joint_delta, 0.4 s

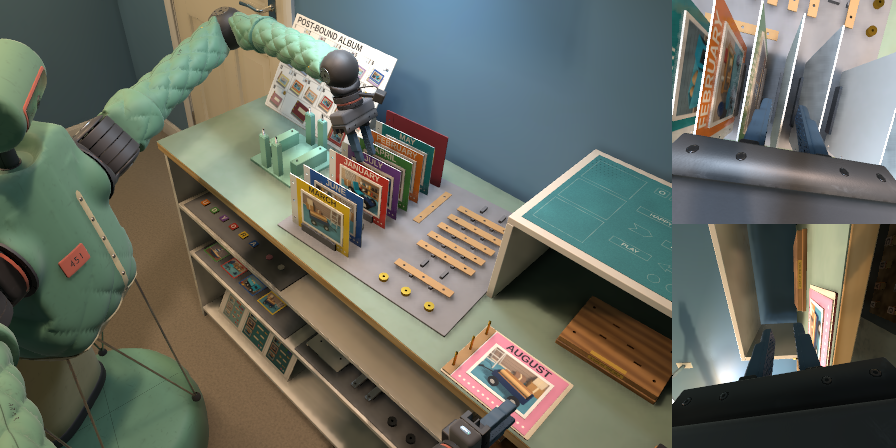R joints 102 42 -122 85 -106 -26 105, 1016 -168 884, 65 76 0, 13 -11 -98, 25. L joints 132 77 -117 121 -81 72 12, 672 408 978, 36 -22 -91, -51 -86 0, 31. Torso joints 461. Base. Camera 822 -704 1758, -14 73 -67, 98 20 1

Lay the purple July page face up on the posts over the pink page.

R500500500501500500500500 L491499498501493491502500 B500500500
